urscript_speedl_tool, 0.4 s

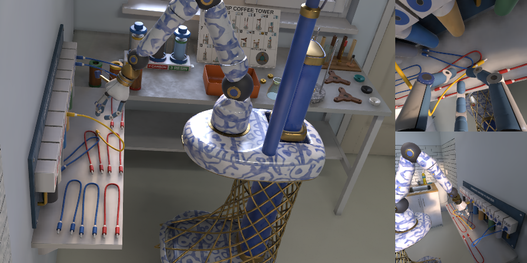R -186 1114 1552, -44 89 -12, 63 40 67, 23, tips 0 -19 147, 17 10 147, -17 10 147. Base. Camera 1253, 9 59 80, 99 -14 0

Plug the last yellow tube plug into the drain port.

speedl(in_tool([-0.012, 0.034, 0.074, -0.77, -0.17, 0.56]), a=5)
rq_move(215)
set_thumb([0.000, 0.000, 0.000])
set_index([0.000, 0.000, 0.000])
set_middle([0.000, 0.000, 0.000])
set_base([0.000, 0.000, 0.000])
